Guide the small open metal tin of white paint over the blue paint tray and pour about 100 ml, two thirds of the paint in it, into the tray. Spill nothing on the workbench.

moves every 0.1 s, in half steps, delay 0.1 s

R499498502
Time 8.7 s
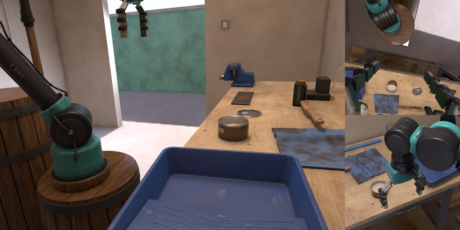C517 R469500465500600500538500592116

R504502499
R513506494
R529514485
R546522478
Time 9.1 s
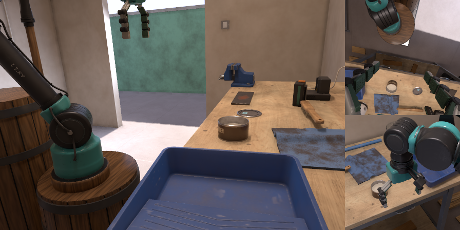C517 R471500465500600500538500592116

R563530472
R576534466
R582538461
R584540460
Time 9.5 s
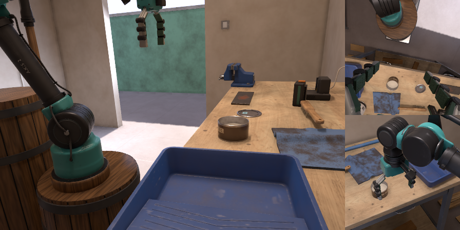C517 R486508457500600501538499593116

R584540460
R584540460
R584540460
R584538460
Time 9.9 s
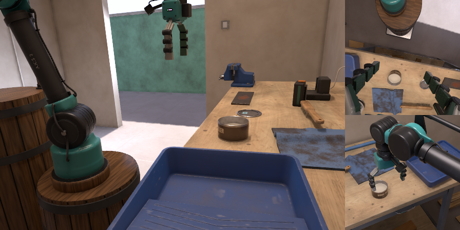C517 R505518448499600501538499592116

R584538460
R584540460
R584542462
R582542461
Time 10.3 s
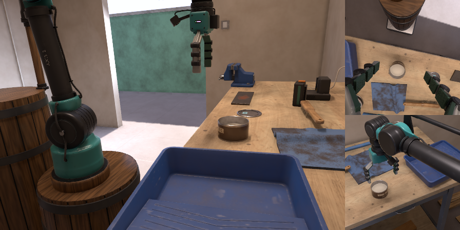C517 R524527439500600501538500592116

R577548464
R571558468
R554564475
R531566484
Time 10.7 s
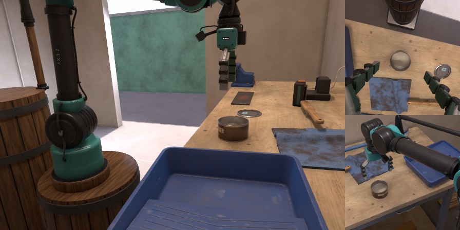C517 R540540431500600501538500592116

R515552493
R505534498
R497516501
hold
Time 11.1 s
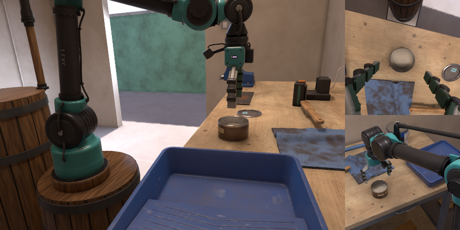C517 R544550429500600500538500592116

hold
hold
R500498500
hold
hold
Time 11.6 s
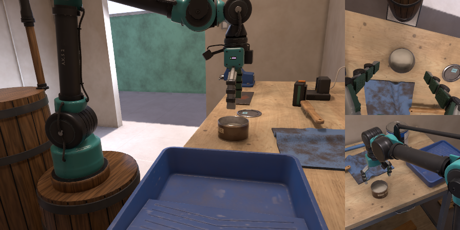C517 R543551429500600500538500592116

R497496501
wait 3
R498504499
R498512499
R496526499
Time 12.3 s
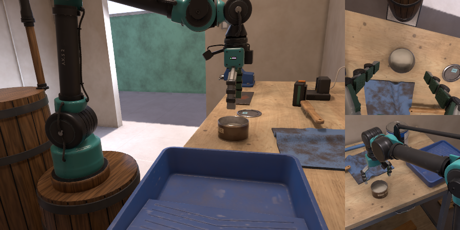C517 R543551429500600500538500592116

R496540499
R497552497
R499558497
R498554499
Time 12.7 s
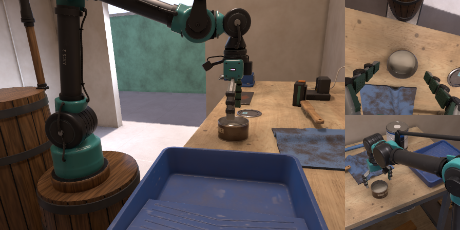C517 R543558429500600500538500592116

R497544501
R498530499
R498516499
hold
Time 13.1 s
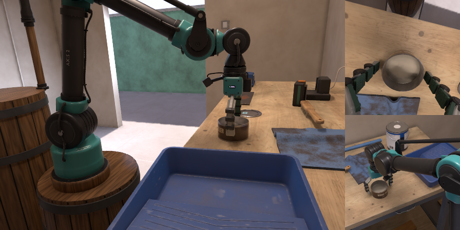C517 R543571429500600500538500592116

R499498502
R499498502500500500460
hold
hold
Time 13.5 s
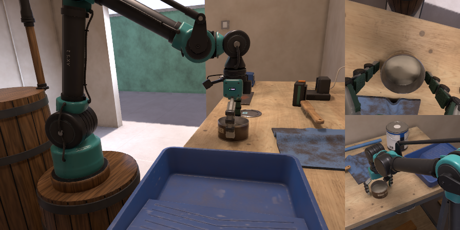C517 R543572429500600500538500592116

hold
hold
hold
hold
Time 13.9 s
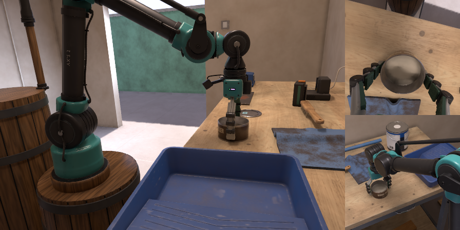C517 R543572429500600500538500592098

hold
hold
hold
hold
R498488499
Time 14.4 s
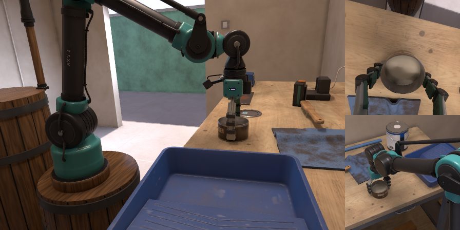C517 R543572429500600500538500592089

R498476499
R498458499
R499438497
R497420486
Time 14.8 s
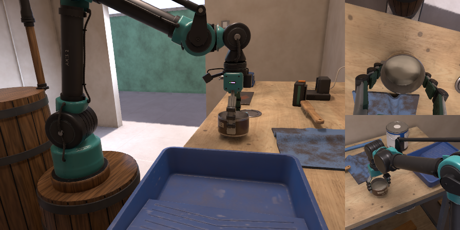C517 R543565428500600500538500592089

R492412469
R486422444
R485442424
R482468408
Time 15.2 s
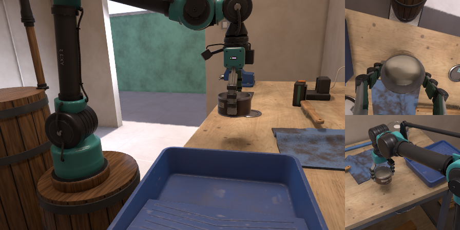C517 R541548419500600501538499593089

R480488401
R479498399
R479502399
R481504400
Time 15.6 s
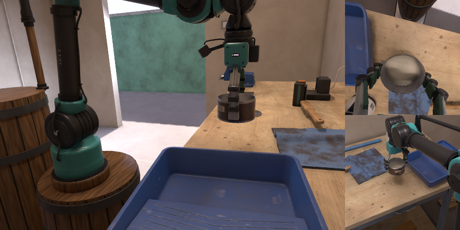C517 R537546397500600501538499593089

R481506398
R480506397
R481504400
R480504401
